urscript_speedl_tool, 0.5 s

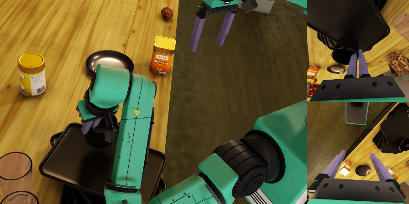R 221 486 770, 0 100 0, -86 0 -52, 80. L -53 662 592, -18 94 30, -86 0 -51, 5. Camera 1729, 11 68 73, 99 -16 0

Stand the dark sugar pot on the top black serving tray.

speedl(in_tool([0.000, 0.001, 0.000, 0.00, 0.00, 0.00]), a=5) # right
rq_move(0) # right
speedl(in_tool([0.062, 0.004, 0.034, 0.00, -0.01, -0.02]), a=5) # left
rq_move(254) # left
